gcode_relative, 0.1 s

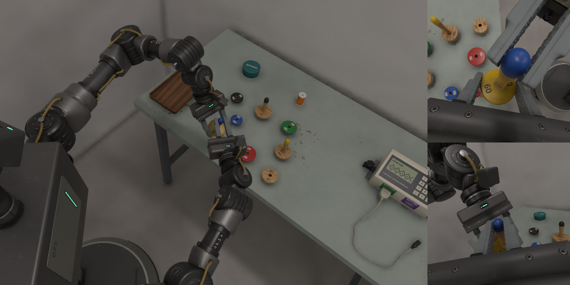R 547 329 265, -9 100 0, 100 9 -1, 18. L 543 359 189, 31 -32 -90, -87 -48 -13, 58. Camera 419 -296 1120, 10 54 -84, 99 -10 5

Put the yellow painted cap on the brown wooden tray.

T1 G91 G1 X-0.2 Y-0.1 Z-0.7 A0.0 B0.0 C0.0 S0.0
T2 G91 G1 X0.0 Y0.0 Z0.0 A0.0 B0.0 C0.0 S48.3
